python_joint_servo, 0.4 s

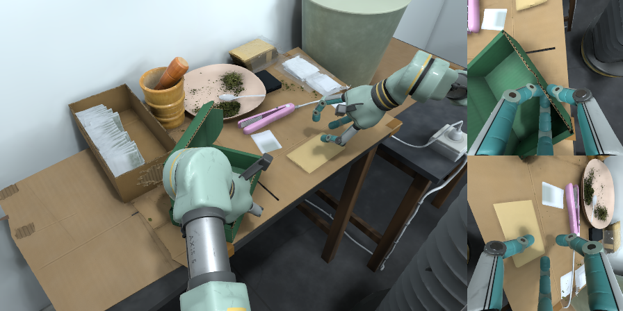R joints 43 19 -59 116 57 -112 145, 523 -18 63, 59 21 -78, 66 -69 31, 41, tips 0 -29 147, 25 14 146, -24 14 146. L joints 37 52 -37 100 108 -93 79, 494 271 41, 16 -46 -87, -93 -36 2, 1, tips 0 11 145, 7 -5 145, -5 -3 144. Torso joints 327. Base. Camera 179 539 619, 54 -43 -72, -64 -77 -2
right.servo_j([0.755, 0.335, -1.032, 2.033, 0.995, -1.950, 2.532])
right.gripper.move(0.041)
right.move_thumb(0.000, -0.029, 0.147)
right.move_index(0.025, 0.014, 0.146)
right.move_middle(-0.024, 0.014, 0.146)
left.servo_j([0.641, 0.915, -0.648, 1.740, 1.891, -1.616, 1.374])
left.gripper.move(0.001)
left.move_thumb(0.000, 0.011, 0.145)
left.move_index(0.007, -0.005, 0.145)
left.move_middle(-0.005, -0.003, 0.144)
torso.move(0.327)
base.move(0.000, 0.000, 0.000)

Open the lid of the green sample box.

right.move_thumb(0.000, -0.029, 0.146)
left.gripper.move(0.000)
left.move_thumb(0.000, 0.005, 0.142)
left.move_index(0.002, 0.002, 0.141)
left.move_middle(0.000, 0.000, 0.140)
